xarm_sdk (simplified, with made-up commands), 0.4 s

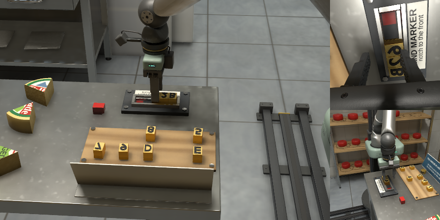R 576 -79 921, -2 4 -100, -7 -100 -4, 46. Camera 470 1041 1683, 6 -80 -59, -100 -7 -1
arm.set_servo_cartesian([576.0, -78.8, 920.7, -177.5, 1.1, -3.8])
arm.set_gripper_position(357)

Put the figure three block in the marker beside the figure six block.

arm.set_servo_cartesian([556.5, 16.5, 922.1, -167.4, 16.0, -28.1])
arm.set_gripper_position(303)
